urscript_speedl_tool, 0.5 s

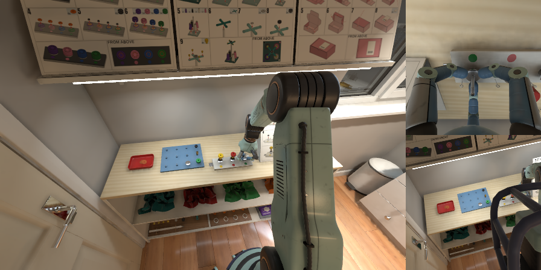R 233 640 515, 0 100 0, -93 0 37, 22, tips 0 -20 132, 16 9 132, -16 10 132. Base. Head -25 42. Camera 666, 0 67 74, 100 0 0

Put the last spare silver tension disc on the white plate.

speedl(in_tool([0.000, 0.000, 0.000, 0.00, 0.00, 0.00]), a=5)
rq_move(197)
set_thumb([0.000, -0.017, 0.002])
set_index([0.019, 0.009, 0.005])
set_middle([-0.020, 0.011, 0.006])
set_base([0.000, 0.000, 0.000])
set_head([0.00, 0.00])
